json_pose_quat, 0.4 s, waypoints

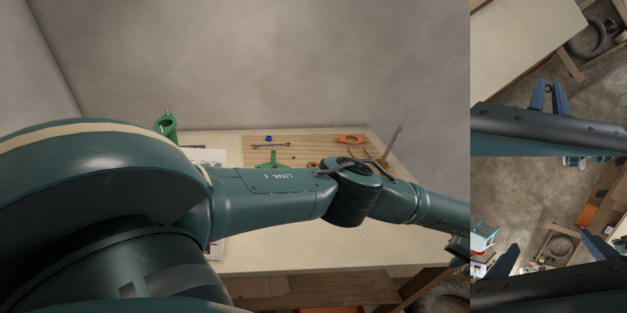R 357 -383 428, 0 0 -100, 0 100 0, 110. L 618 -36 106, 34 5 -94, 15 -99 0, 14. Base. Head 54 40. Camera 79 68 616, 45 62 -64, 81 -58 0
{"right": {"position": [0.357, -0.383, 0.428], "rotation": [0.000, 0.000, 1.000, 0.001], "gripper": 0.110}, "left": {"position": [0.618, -0.036, 0.106], "rotation": [0.014, -0.982, -0.074, -0.172], "gripper": 0.014}, "base": [0.000, 0.000, 0.000], "head": [0.949, 0.700]}

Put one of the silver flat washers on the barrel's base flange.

{"right": {"position": [0.357, -0.382, 0.429], "rotation": [0.000, 0.000, 1.000, 0.000]}, "left": {"position": [0.618, -0.035, 0.106], "rotation": [0.013, -0.982, -0.074, -0.173], "gripper": 0.010}, "base": [-0.071, 0.064, -0.164], "head": [0.947, 0.700]}
